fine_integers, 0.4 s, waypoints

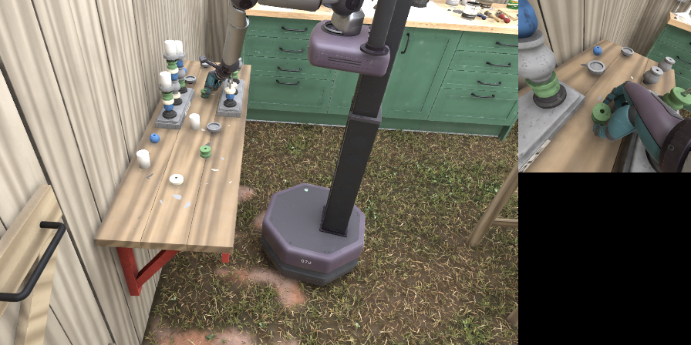R 602 -56 825, 37 16 -92, 40 -92 0, 28, tips 15 17 124, 15 77 126, 6 43 75, -10 40 66, -21 39 59. Base. Camera 32 1362 1625, 16 -75 -64, -97 -25 6
60234,-5599,82496,-29318,-6118,-6154,2847,1524,1656,12439,1529,7670,12555,607,4336,7460,-970,3997,6600,-2106,3889,5935,0,0,0

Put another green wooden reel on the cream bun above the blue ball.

60209,-5623,82250,-29316,-6106,-6158,1893,1532,2280,12441,1538,6859,12556,608,4334,7468,-974,4062,6587,-2080,3894,5943,0,0,0
